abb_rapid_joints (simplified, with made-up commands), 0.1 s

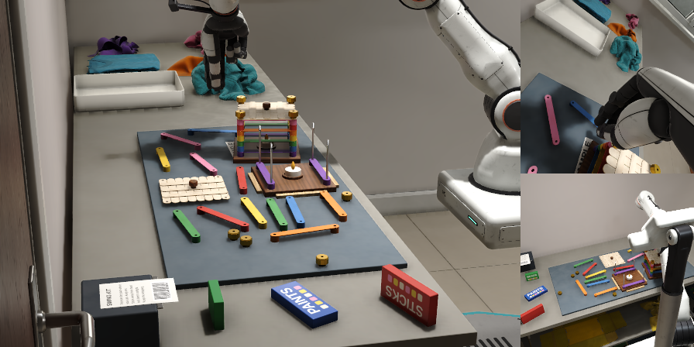R joints 15 34 61 -66 97 57, 685 -301 174, 0 1 -100, -13 -99 -1, 0, tips 21 60 177, 34 74 178, 9 74 178, -14 58 88, -30 57 79. Torso joints 374. Base. Camera 981 1706 711, -18 -92 -36, -98 20 0
MoveAbsJ [15.3,33.9,61.2,-66.0,97.5,57.2], v10, fine, tool0;
g_MoveTo 0.0;
Set_thumb [21.3,59.9,176.6];
Set_index [33.9,73.9,178.1];
Set_middle [8.7,73.5,178.0];
Set_ring [-14.1,58.3,88.0];
Set_little [-30.1,56.7,79.4];
Set_torso [374.1];
Set_base [0.0,0.0,0.0];

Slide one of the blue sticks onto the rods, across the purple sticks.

MoveAbsJ [15.8,35.3,60.3,-65.8,97.0,57.6], v60, fine, tool0;
Set_thumb [21.4,63.0,175.7];
Set_index [33.5,72.5,177.5];
Set_middle [8.7,71.7,177.2];
Set_ring [-14.1,58.3,87.2];
Set_little [-29.5,56.7,79.5];
Set_base [0.0,-0.1,0.0];
